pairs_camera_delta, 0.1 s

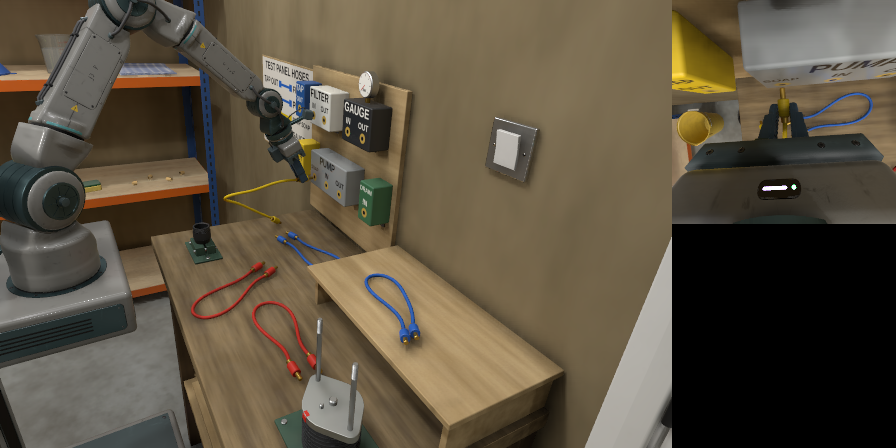R -94 -129 1212, 35 73 59, 47 41 -78, 15. Camera 582, 5 -90 -43

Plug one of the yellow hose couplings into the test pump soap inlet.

position x=+11 y=-2 z=+6 rotation rx=+0.0 ry=-0.1 rz=+0.0 grip=-15
